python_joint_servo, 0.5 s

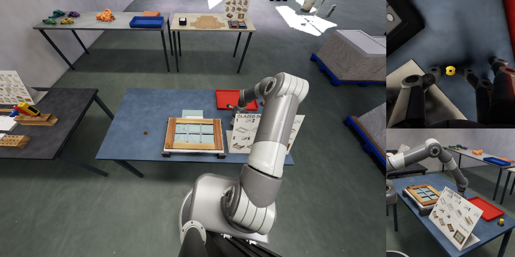R joints 12 58 12 84 -27 46 19, 680 -40 827, 0 1 -100, 91 -42 -1, 19, tips 0 -22 175, 30 94 176, 0 20 177, -30 94 176. Torso joints 825. Base. Head 11 57. Camera 9 170 1681, 53 11 -84, 19 -98 0
arm.servo_j([0.210, 1.009, 0.209, 1.473, -0.477, 0.802, 0.336])
arm.gripper.move(0.019)
arm.move_thumb(0.000, -0.022, 0.175)
arm.move_index(0.030, 0.094, 0.176)
arm.move_middle(0.000, 0.020, 0.177)
arm.move_ring(-0.030, 0.094, 0.176)
torso.move(0.825)
base.move(0.000, 0.000, 0.000)
head.move(0.194, 0.996)

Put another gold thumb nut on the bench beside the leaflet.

arm.servo_j([0.201, 1.015, 0.200, 1.474, -0.480, 0.791, 0.348])
arm.gripper.move(0.006)
arm.move_thumb(0.000, -0.023, 0.175)
arm.move_index(0.030, 0.095, 0.176)
head.move(0.193, 0.996)
